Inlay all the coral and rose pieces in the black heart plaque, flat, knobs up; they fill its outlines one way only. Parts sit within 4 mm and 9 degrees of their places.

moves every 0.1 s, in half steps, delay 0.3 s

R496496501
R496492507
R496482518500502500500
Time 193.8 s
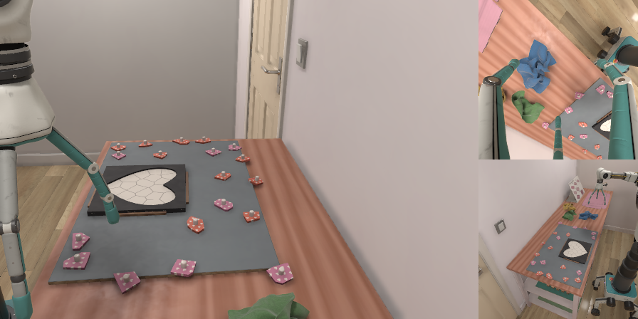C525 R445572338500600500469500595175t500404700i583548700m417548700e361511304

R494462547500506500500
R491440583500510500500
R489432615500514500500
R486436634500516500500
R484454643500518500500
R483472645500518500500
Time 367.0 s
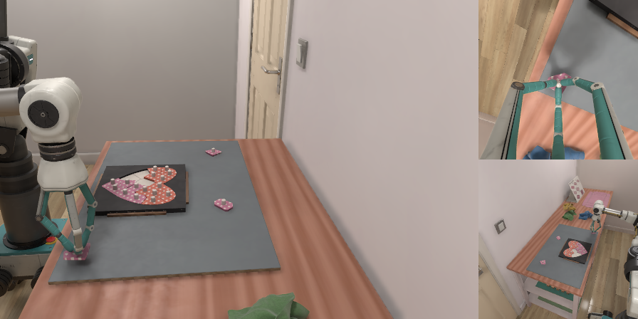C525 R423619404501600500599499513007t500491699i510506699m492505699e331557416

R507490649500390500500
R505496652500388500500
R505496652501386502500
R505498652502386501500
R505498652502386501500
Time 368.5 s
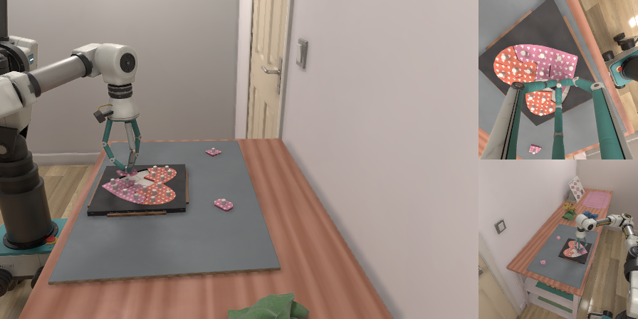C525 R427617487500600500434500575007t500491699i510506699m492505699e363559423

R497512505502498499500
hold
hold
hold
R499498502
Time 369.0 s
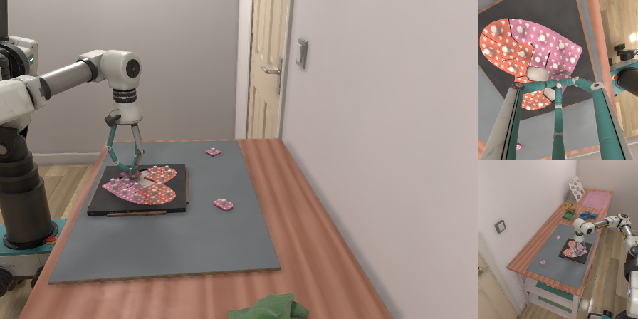C525 R427621490500600501427499569007t500491699i510506699m492505699e365560424

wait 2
R499502502499502496500
R499504502
R499508502497502497500
R496510501
R494508500
R489506497
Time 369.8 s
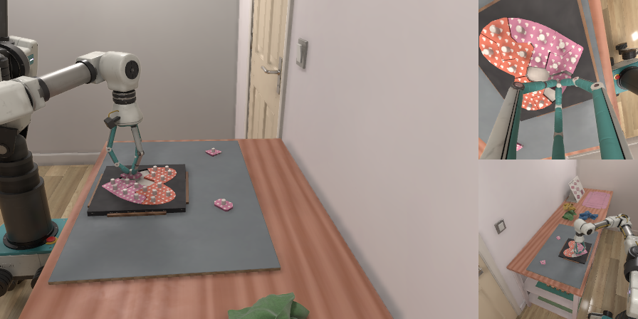C525 R428622490501600500428501569007t500491699i510506699m492505699e364561424

R489504497
R491502498
hold
hold
R496498501
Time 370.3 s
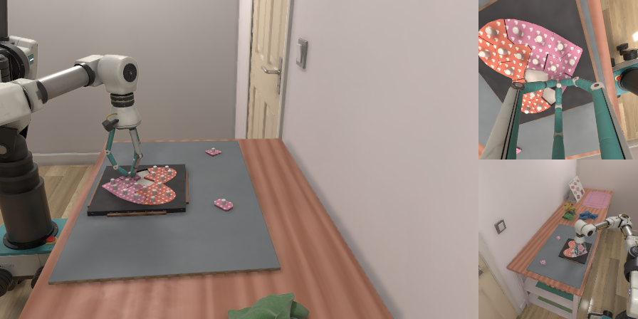C525 R427624490501600499428501569007t500491699i510506699m492505699e363561424

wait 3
Rt500503499i495497498m504498499
R499500502t500501500i500500501m501500500
R499498502t500499500i501500500m499500500
R499494502t500498500i501501500m499501500
R499488502t500498500i502501500m498501500
R499480502t500501500i499500500m501500500
R501464504t500495500i504502500m495503500
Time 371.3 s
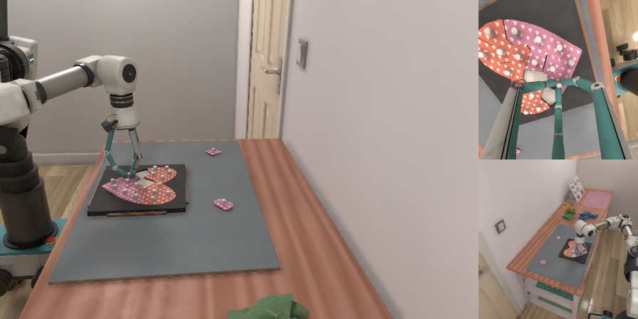C525 R426624490501600499428501569011t500489699i511507699m491506699e363561423

R507452511t500488500i509505500m490505500
R527450530t500485500i512507500m487507500
R549458553i508504500
R574472576
R588484588m498501500e611500568
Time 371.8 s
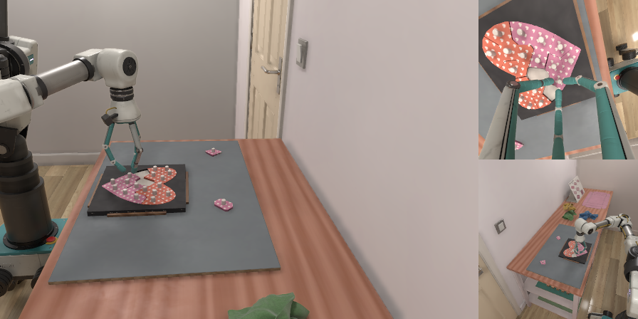C525 R428618491502600500428501570032t500477699i520512699m481511699e366560425

R594492597
R595496599
R597498600500500500500
R597498600
R597496600
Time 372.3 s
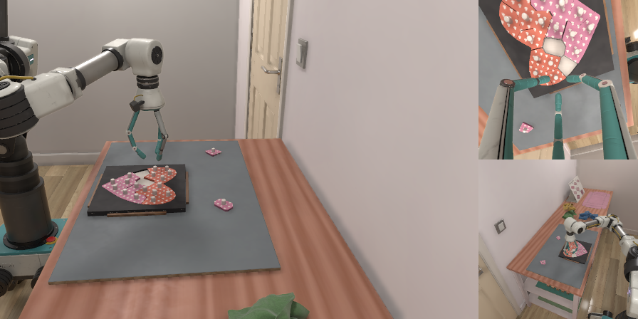C525 R444615508501600499428501570041t500473699i523513699m477514699e387560438

R597496600e583498604
R597496600e579494611
R597498600e572492615
R594500597
R589500592
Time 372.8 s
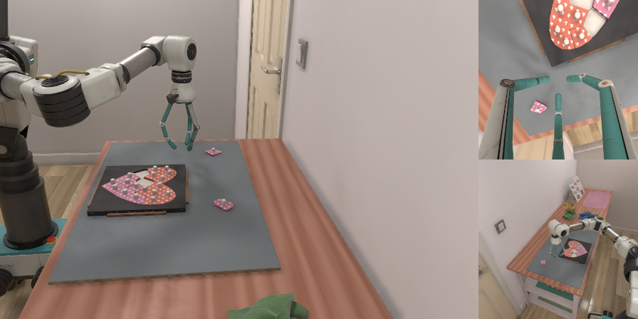C525 R464615527500600499428500569041t500473699i523513699m476514699e406560459

R571500574500500500500
R552500556
R532502533
hold
R504502507
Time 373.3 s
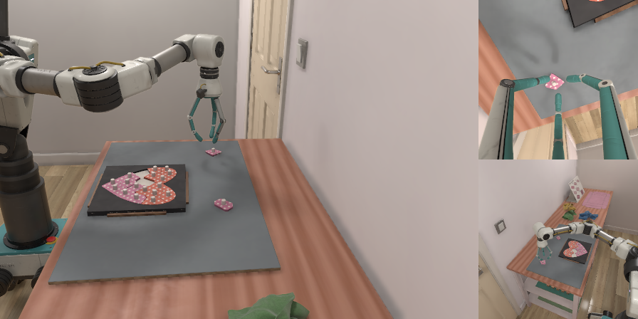C525 R481615544499600499428500569041t500473699i523513699m476514699e416559481

hold
hold
hold
hold
R496506501t500502500i498499500m502499500
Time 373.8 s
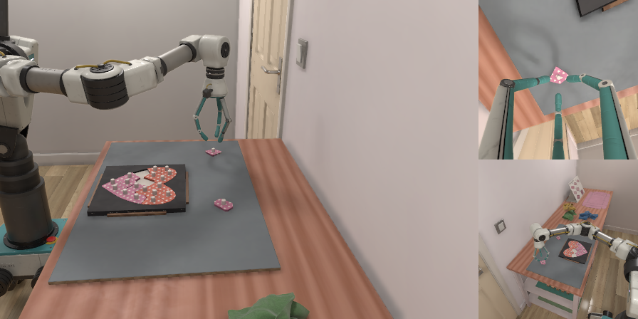C525 R483616546500600500428500569041t500473699i523513699m476514699e417559484

R496518499t500508500i496498500m507496500
R495532497t500504500i496498500m508495500
R495540497t500504500i496498500m504497500
R496542499t500504500i496498500m503498500
R496538499i496498500m504498500
R498526501t500504500i496498500m504498500
R498518501t500504500i496498500m504498500
